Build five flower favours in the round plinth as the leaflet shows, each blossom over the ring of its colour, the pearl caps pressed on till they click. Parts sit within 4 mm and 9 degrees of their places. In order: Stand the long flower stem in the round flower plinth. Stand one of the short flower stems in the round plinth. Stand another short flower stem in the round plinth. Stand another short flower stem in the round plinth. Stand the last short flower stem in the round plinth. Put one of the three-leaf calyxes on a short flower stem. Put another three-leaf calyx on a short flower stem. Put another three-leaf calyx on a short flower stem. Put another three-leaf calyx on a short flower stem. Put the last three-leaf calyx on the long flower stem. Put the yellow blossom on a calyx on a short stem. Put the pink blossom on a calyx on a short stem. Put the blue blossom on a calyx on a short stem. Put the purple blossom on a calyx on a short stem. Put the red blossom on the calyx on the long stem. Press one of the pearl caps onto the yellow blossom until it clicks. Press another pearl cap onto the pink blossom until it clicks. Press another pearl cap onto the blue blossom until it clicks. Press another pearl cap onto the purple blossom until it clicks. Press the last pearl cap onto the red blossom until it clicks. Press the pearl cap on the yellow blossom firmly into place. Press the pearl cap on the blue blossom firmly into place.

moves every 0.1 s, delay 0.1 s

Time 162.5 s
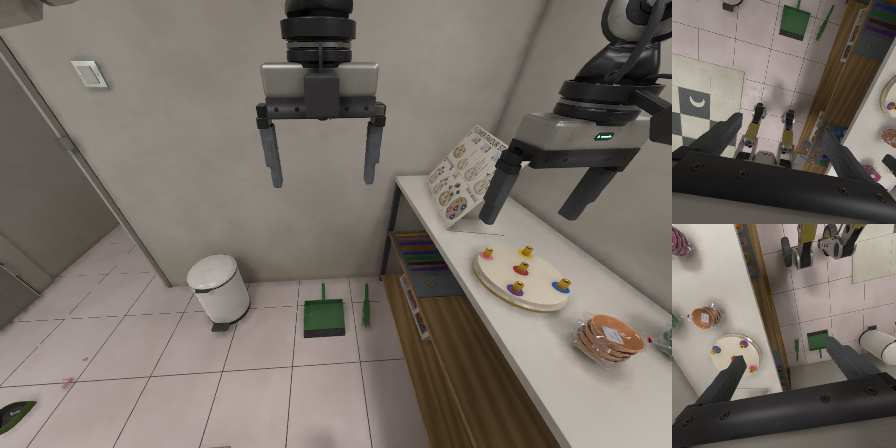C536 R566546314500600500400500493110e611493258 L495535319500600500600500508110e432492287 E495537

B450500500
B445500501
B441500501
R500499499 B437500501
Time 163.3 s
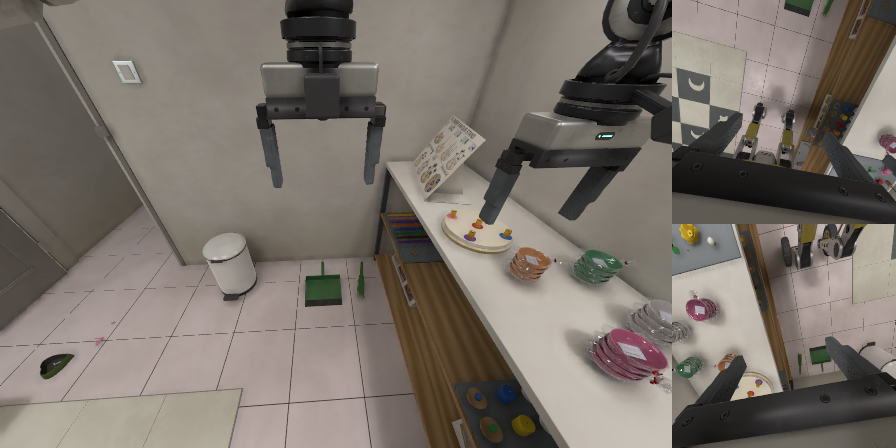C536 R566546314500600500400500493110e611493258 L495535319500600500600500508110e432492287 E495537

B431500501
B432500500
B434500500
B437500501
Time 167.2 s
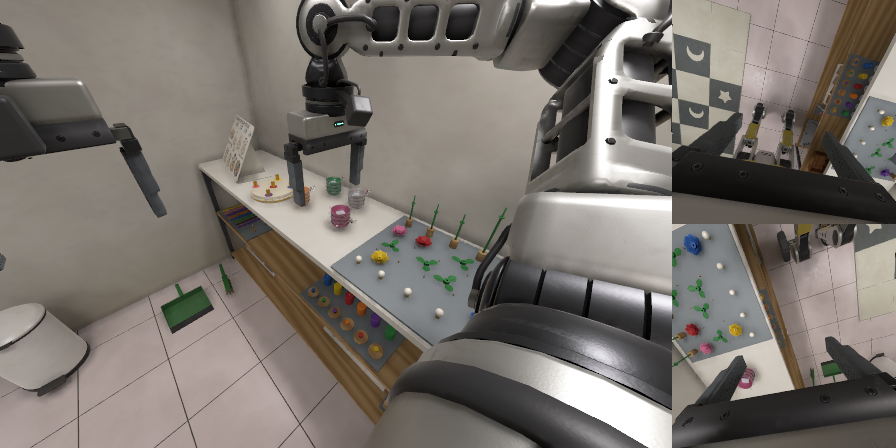C535 R497545341499600504418502443110e568494322 L437535295500600500571500570110e410492230 E455535

R513493519505523501500e509494490
R516491521506527502500e510496490
R519490524507530503500e512498490
R523489526508533504500e514499489
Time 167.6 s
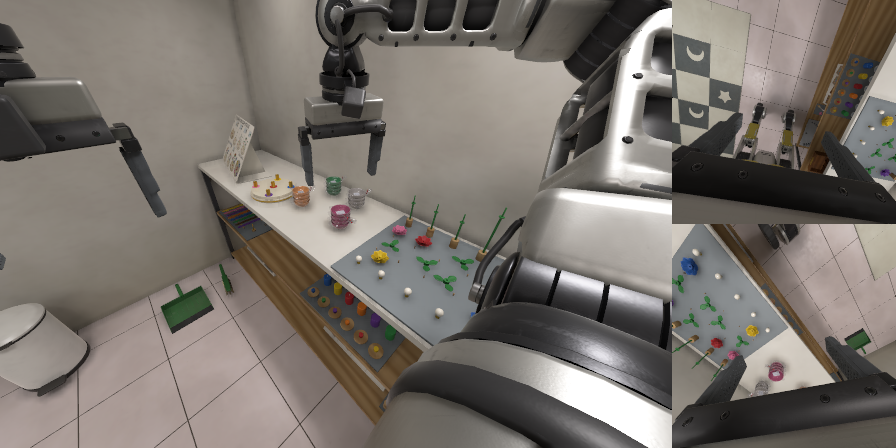C535 R504541350499599513402502480110e572492318 L437535295500600500571500570110e410492230 E455535

R526488526508535505500e515499488
R530488527507538507500e516500487
R534488527508541508500e516501486
R538488526508543509500e517502486
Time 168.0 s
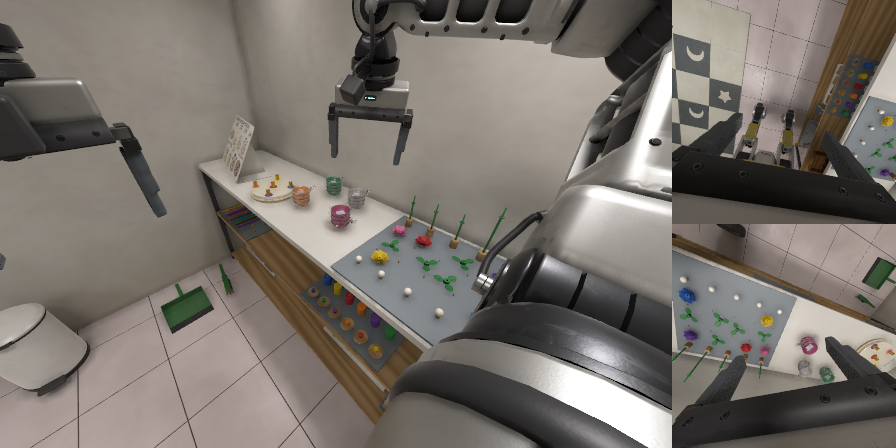C535 R518536362500597525408491537110e579492312 L437535295500600500571500570110e410492230 E455535

R541488525508544510500
R545490524508546511500
R548492522508547512500
R550494519508547513500
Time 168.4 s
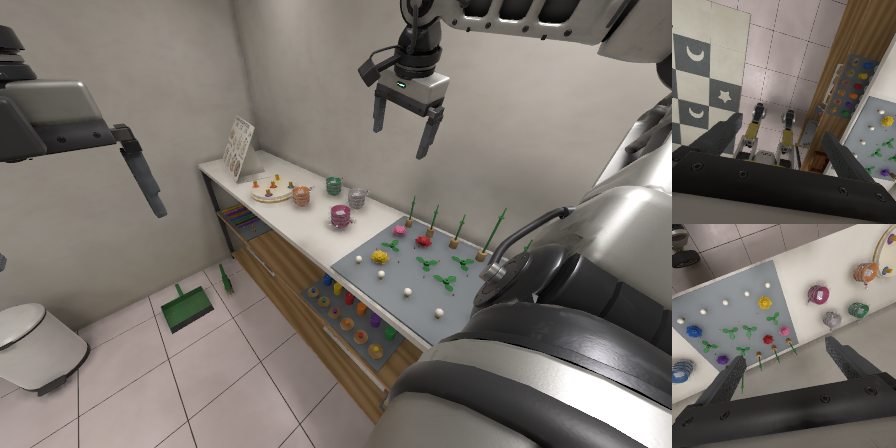C535 R537532373504594534456471585110e587495306 L437536295500600500571500570110e410492229 E455535

R552496517508547514500e518511485
R553499514507547515500e518515487
R553504511507547515500e516514487
R552507508507546515500e515514487
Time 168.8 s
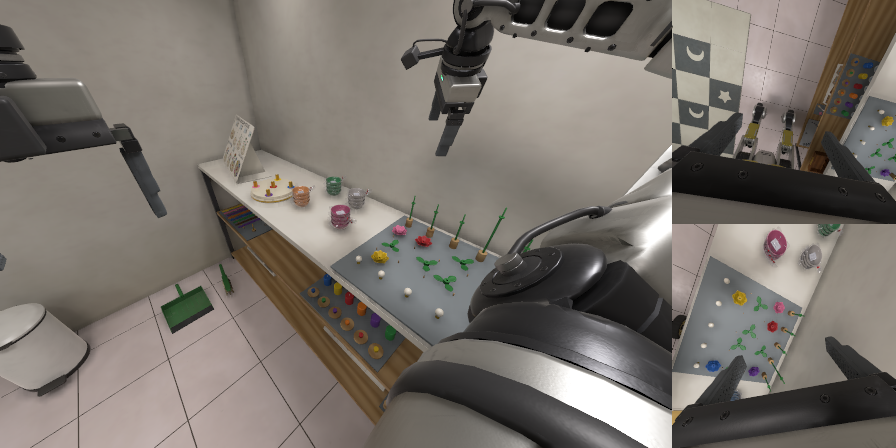C535 R560532379510591540529459586110e595500300 L437535295500600500571500570110e410492229 E455535

R550509505506544515500e515516487
R548512503506543515500e513517490
R545515502505541514500e512517491
R542517500505539513500e510517493
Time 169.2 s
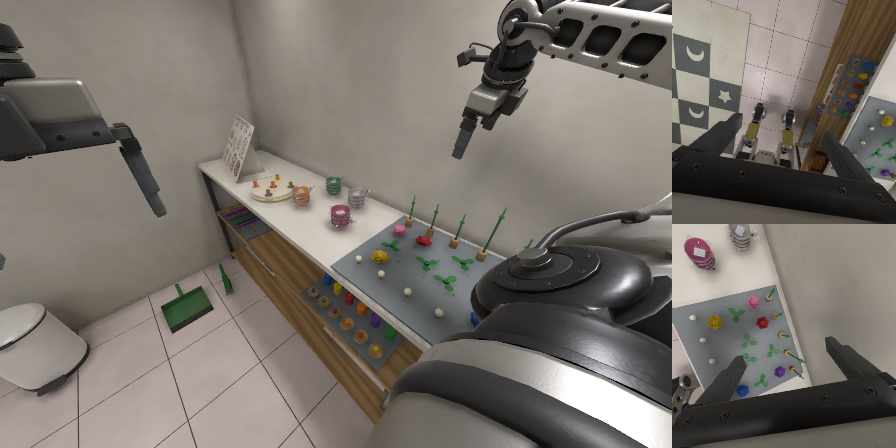C535 R582537380515591540583467544110e601508295 L437535295500600500571500570110e410492230 E455535

R538519499504537513500e509517493
R534520498504535512500e508517494
R530520497504532510500e507516495
R526520497503528509500e506516496
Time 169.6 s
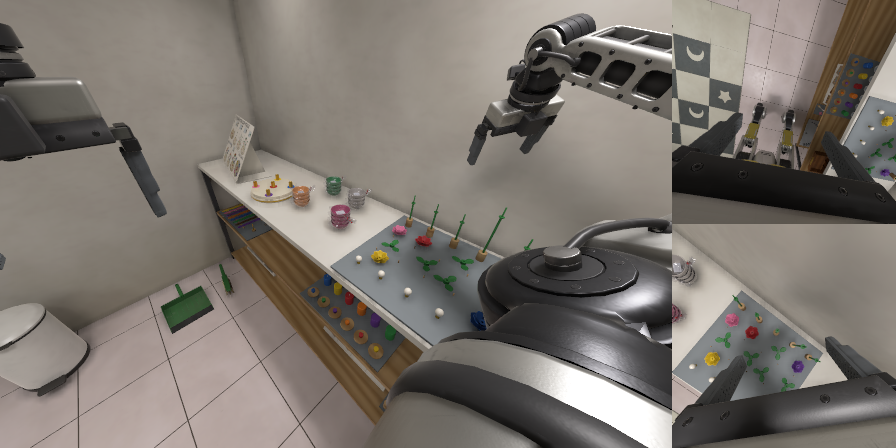C535 R597546379519591537598483493110e605515292 L437535295500600500571500570110e410492230 E455535

R523519497502526508500e504513498
R519517497502523507500e503511499
R515515497502519506500e503511498
R512513497502516505500e503510497
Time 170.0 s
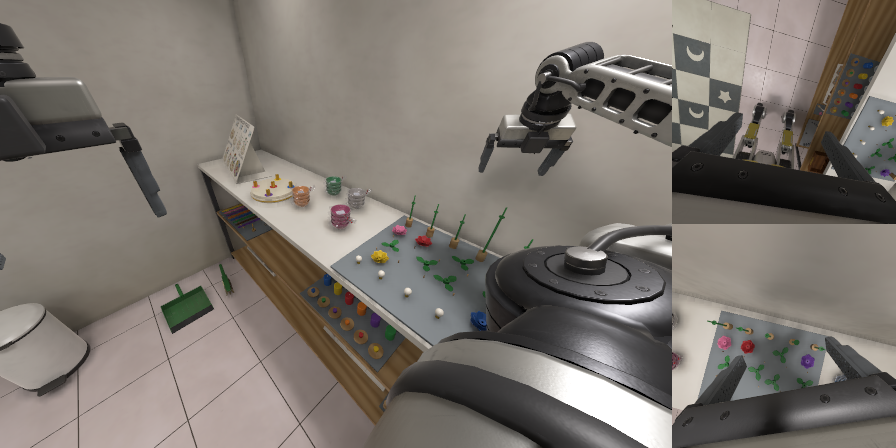C535 R606553378520592533591495458110e606521291 L437535295500600500571500570110e410492229 E455535

R510511498501513504500e502508498
R507509499500509503500e501506499
R504506499500506501500
R502502499
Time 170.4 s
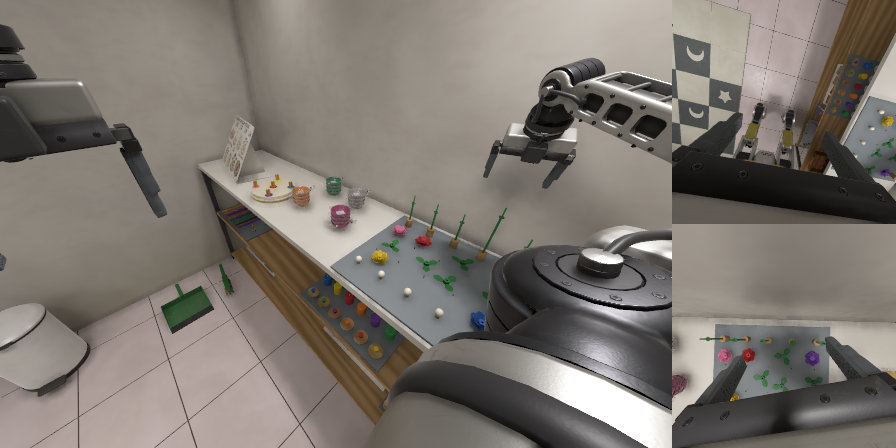C535 R609558377521593531583500445110e607524291 L437535295500600500571500570110e410492229 E455535

R501500499500501500500
R500500500
hold
hold
R502503500500503500460
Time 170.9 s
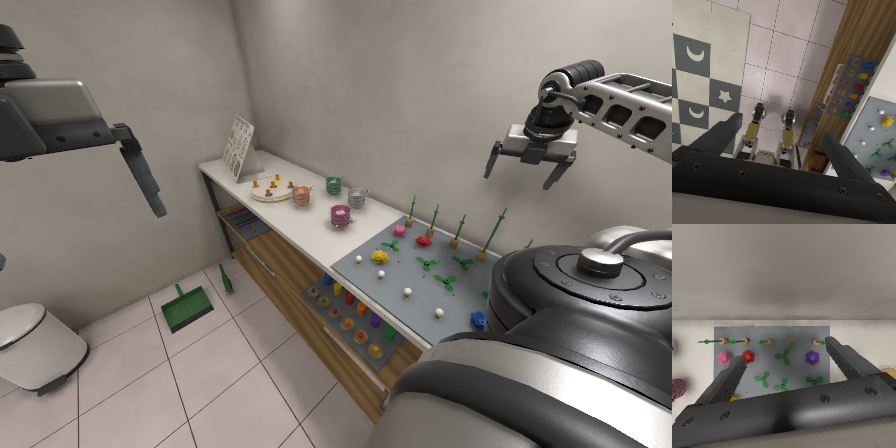C535 R609558377521593531583500444110e607524291 L437535295500600500571500570110e410492230 E455535

R504507501500506500460
R506512502500509500460
R507516502501511500460
R506518501501510500500
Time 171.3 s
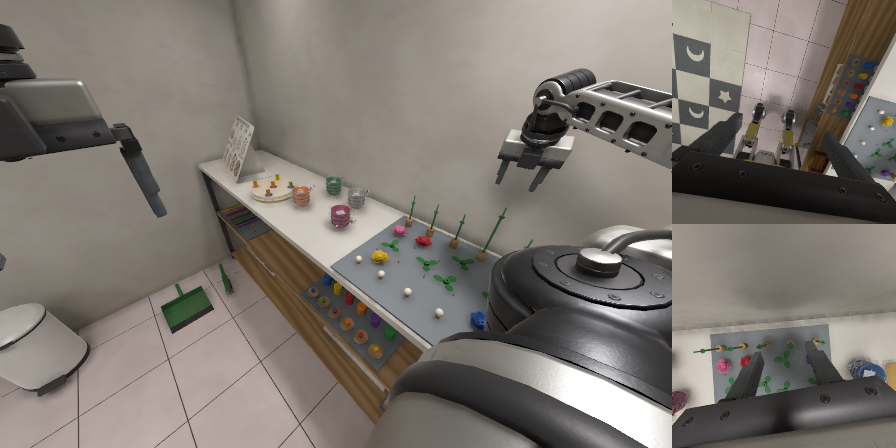C535 R612563378525593528575500434030e607524292 L437535295500600500571500570110e410492229 E455535

R503517500500506500500
R501514500
R500510500500501500500
R500507500
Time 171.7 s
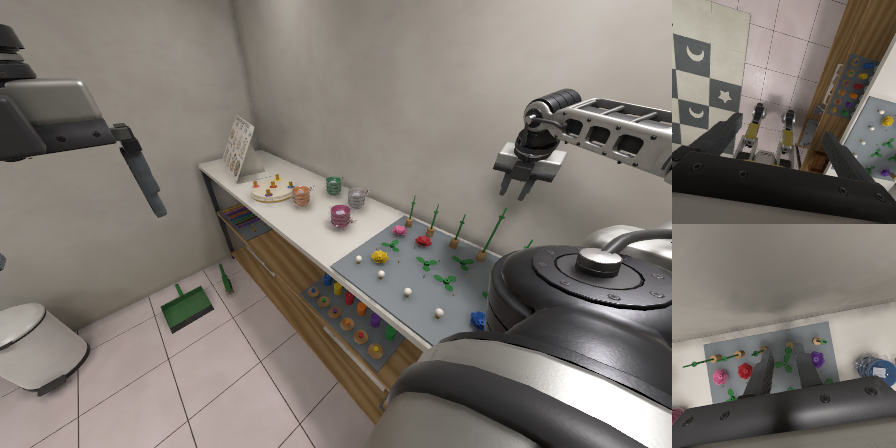C535 R613569378526593527571500429030e607524292 L437535295500600500571500570110e410492229 E455535

R500505500
hold
R500501500
hold
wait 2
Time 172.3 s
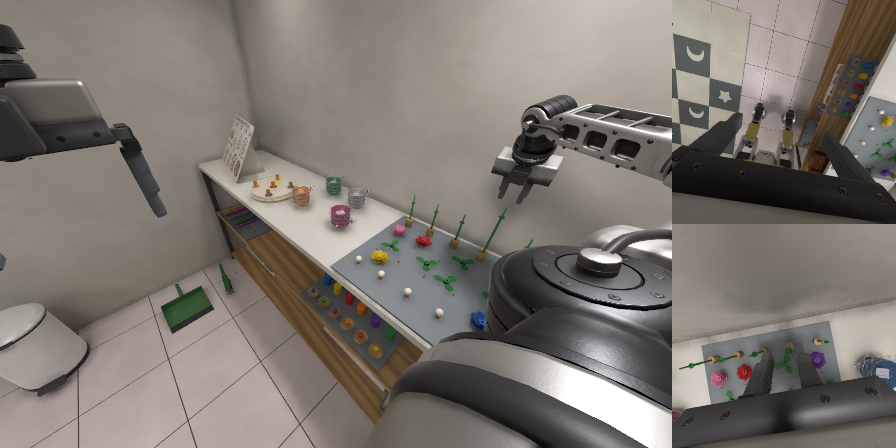C535 R613570378526593527571500429030e607524292 L437535295500600500571500570110e410492230 E455535

R501507499
R502514499
R502518500e501506499
R501519500
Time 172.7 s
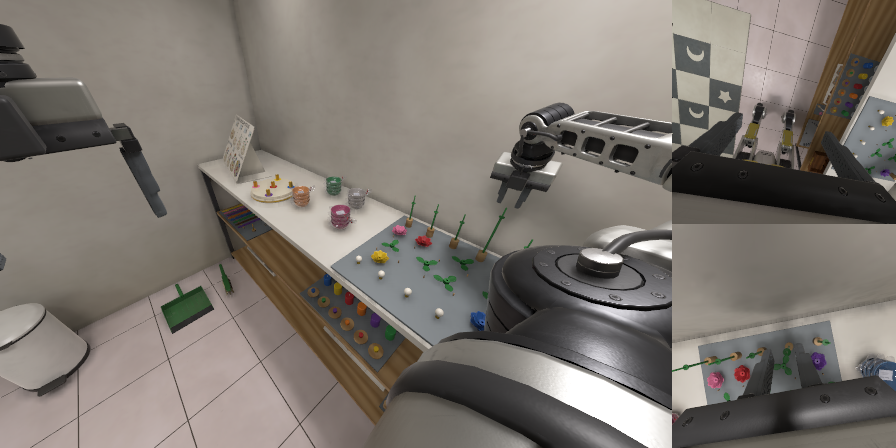C535 R613575378527593527571500429030e607525291 L437535295500600500571500570110e410492230 E455535

R500518500
R500515499
R500509499
R500503500
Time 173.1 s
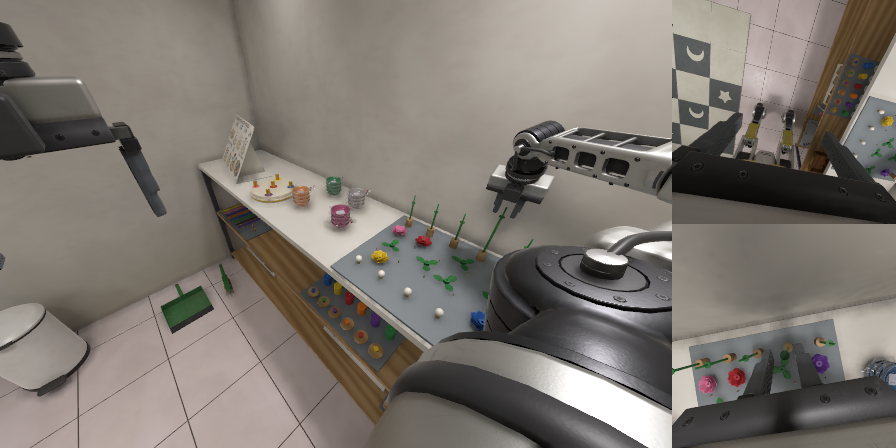C535 R613582378526593527571500429030e607526291 L437535295500600500571500570110e410492229 E455535

R500501500
R500501500500500500470
hold
hold
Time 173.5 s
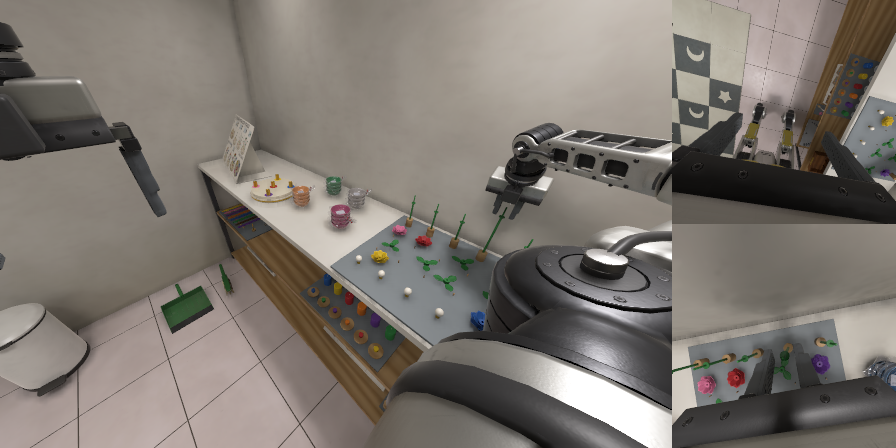C535 R613582378526593527571500429003e607526291 L437535295500600500571500570110e410492230 E455535

hold
R500498500
R500489500
R500478500
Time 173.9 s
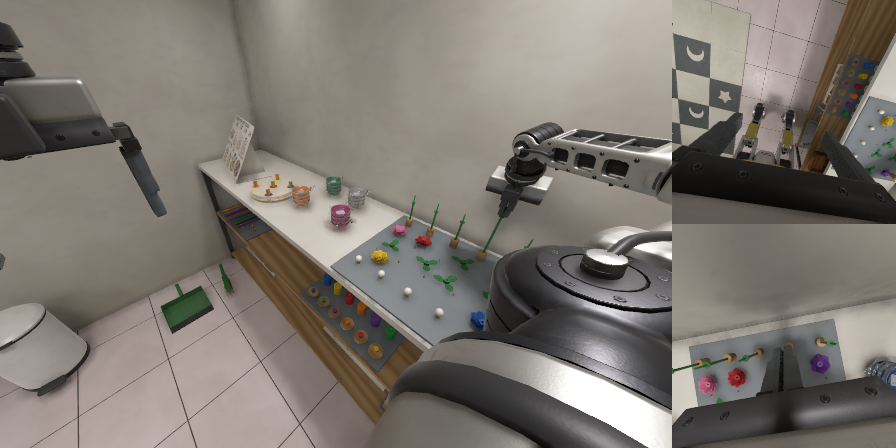C535 R613580378526593527571500429002e607526291 L437535295500600500571500570110e410492229 E455535

R496467501
R488462504500499500500e497496508
R472469509500497500500e495500514
R458481514500495500500e492502522
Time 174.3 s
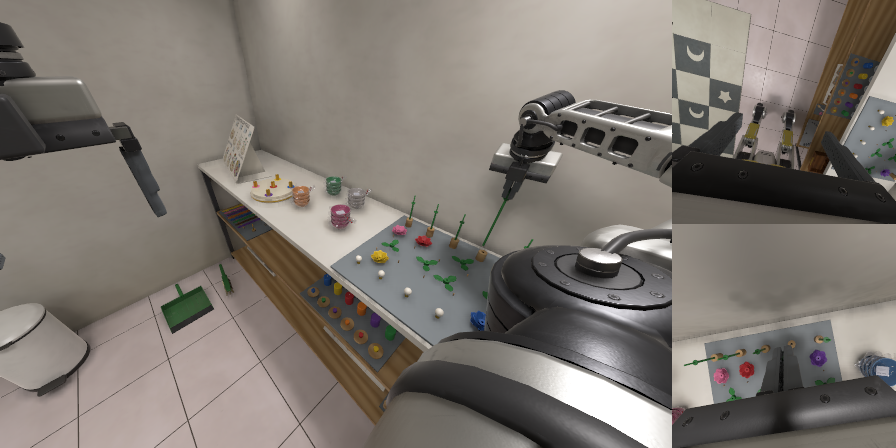C535 R607566380526593527572500431002e606524294 L437535295500600500571500570110e410492230 E455535

R451489516500494500500
R450492516500495500500
R450493516500495500500
R450494516500494500500
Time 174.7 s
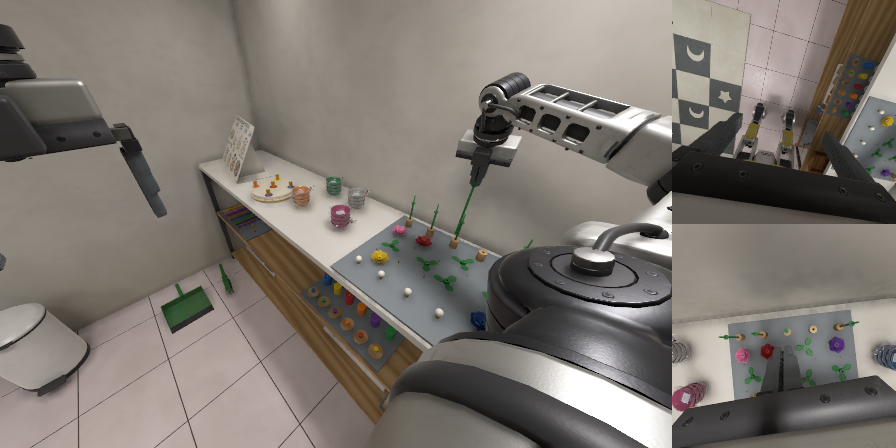C535 R585561387524593529578500437002e600526306 L437535295500600500571500570110e410492230 E455535

R450495516500494500500
R450495516500494500500
R450494516500495501500
R450494516500495500500
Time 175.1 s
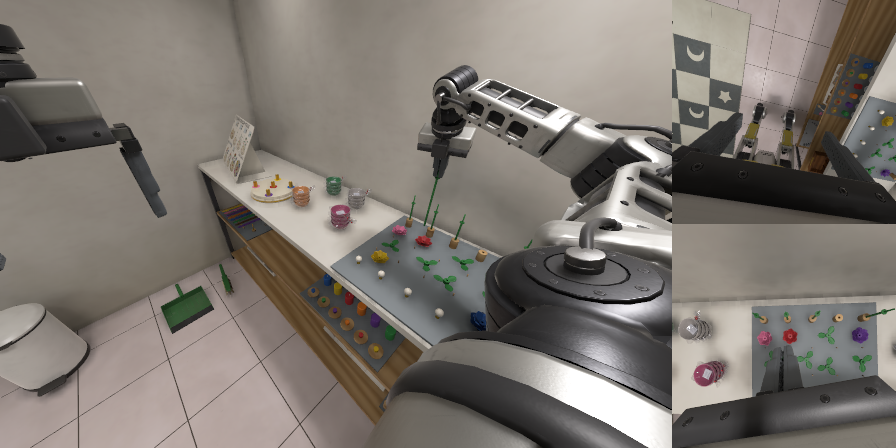C535 R563559394521593531583500444002e590531320 L437535295500600500571500570110e410492230 E455535

R450495516500494500500
R450495516501494500500
R450494516501494500500e461508526
R450494516500494500500e458504523
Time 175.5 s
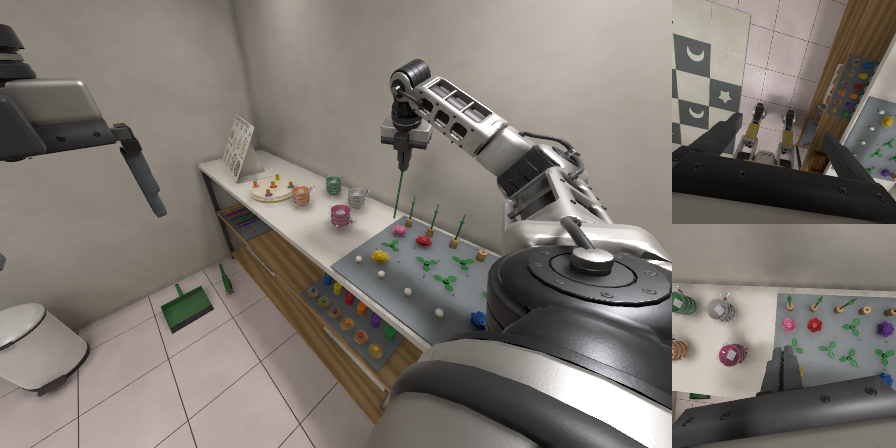C535 R541557401518593533588500452002e573537334 L437535295500600500571500570110e410492230 E455535

R450494516500495500500e456501520
R450495516501495500500e455499517
R452494515501494500500e457495513
R456495514500495500500
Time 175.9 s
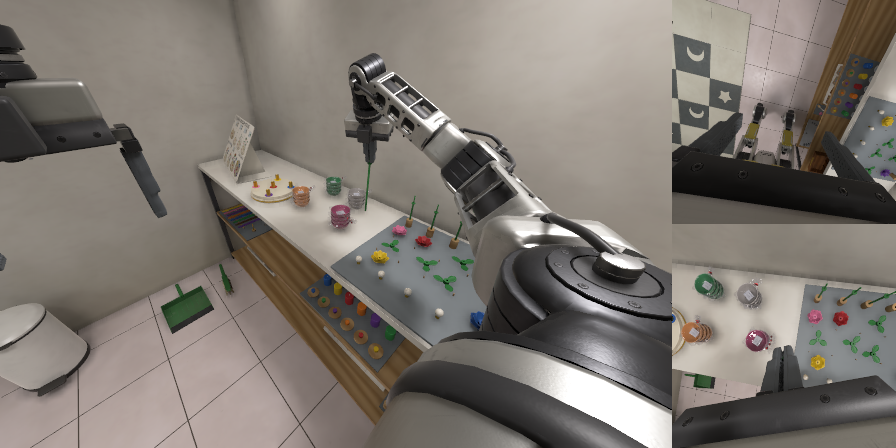C535 R519554408515593534591500459002e553536341 L437536295500600500571500570110e410492229 E455535

R466496511501496500500
R477498507501497500500
R489498504
hold
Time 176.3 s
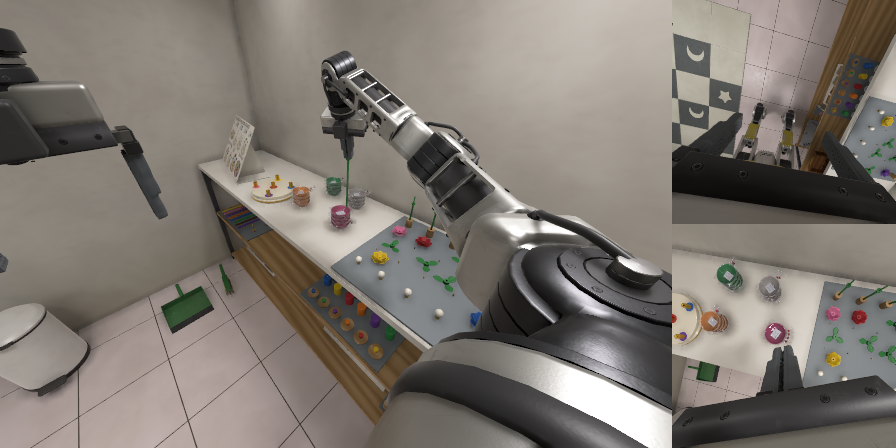C535 R508553412514593535593500463002e543534343 L437536295500600500571500570110e410493230 E455535

R500500500
hold
B501500500
B505500500
B513500500
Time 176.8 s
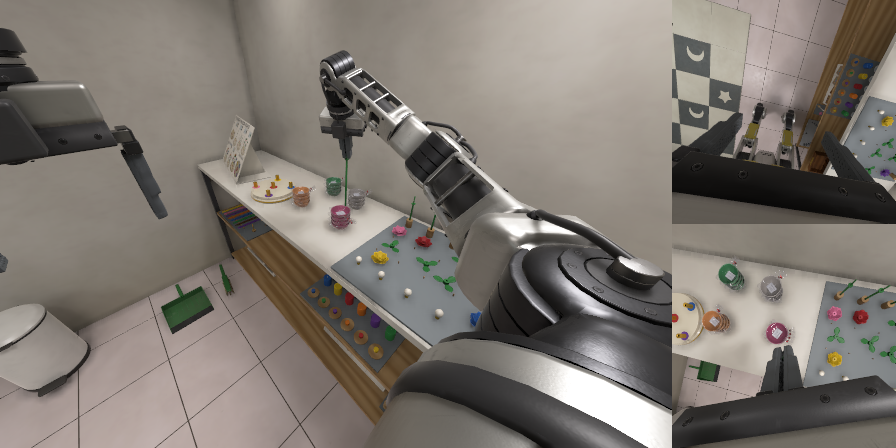C535 R508553412514593535593500463002e542534343 L437536295500600500571500570110e409493230 E455535

B522500499
B531500499
B539500499
B547500499
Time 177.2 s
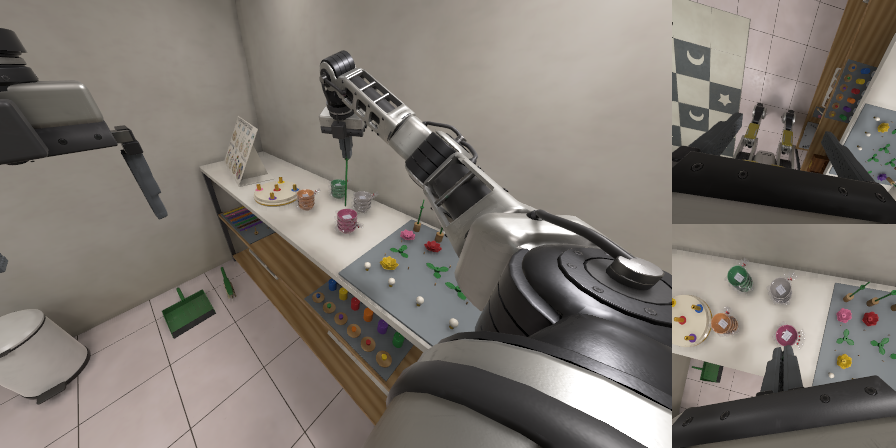C535 R508553412514593535593500463002e542534343 L437536295500600500571500570110e409493230 E455535

B553500499
B558500499
B562500499
B566500498
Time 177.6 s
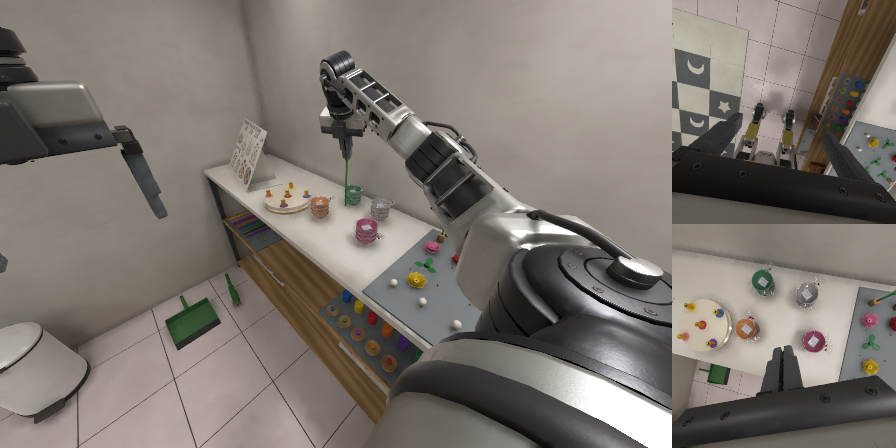C535 R508553412514593535593500463002e543534343 L437536295500600500571500570110e410493230 E455535

B568500498
B568500498
B567500499
B566500499
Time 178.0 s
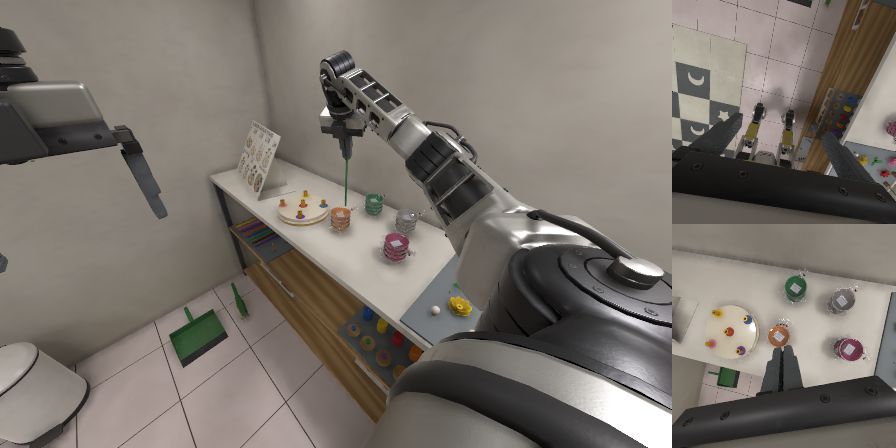C535 R508553412514593535593500463002e543534343 L437536295500600500571500570110e410493229 E455535

B563500498
B559500498
B553500499
B547500499
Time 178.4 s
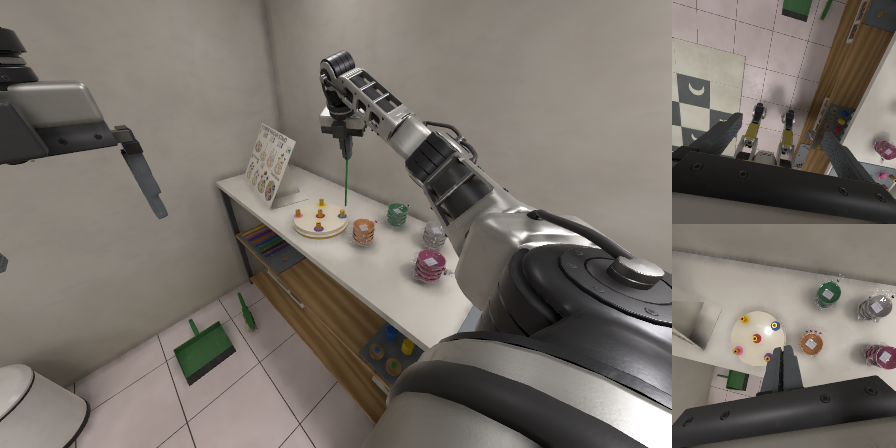C535 R508553412514593535593500463002e543534343 L437536295500600500571500570110e410492229 E455535

B540499499
B532500499
B523500500
B514500500
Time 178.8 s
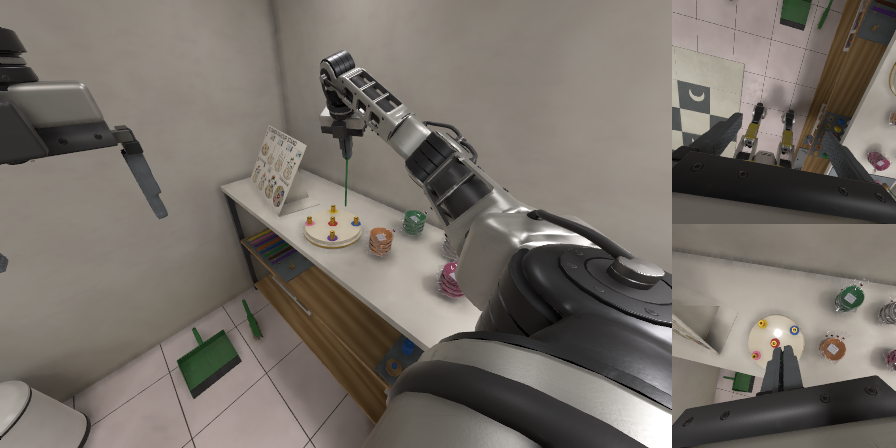C535 R508554412514593535593500463002e543534343 L437536295500600500571500570110e410492229 E455535

hold
hold
hold
hold
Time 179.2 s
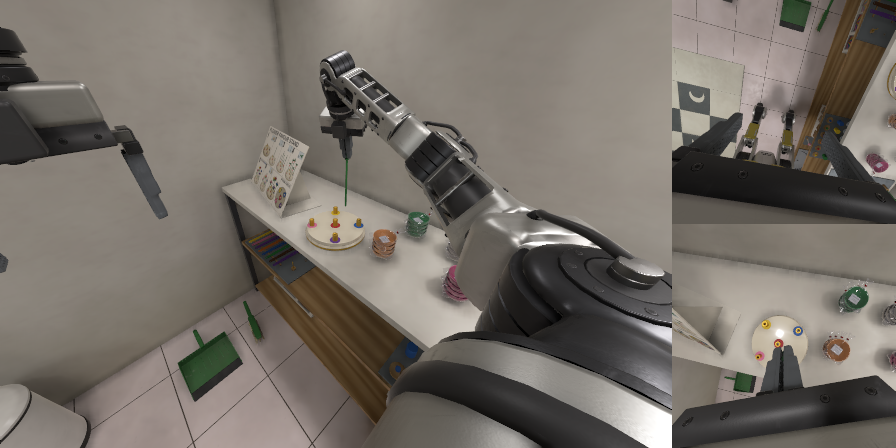C535 R508553412514593535593500463002e543534343 L437536295500600500571500570110e410493230 E455535

hold
hold
hold
R492508500500498500500
R485517501500496500500
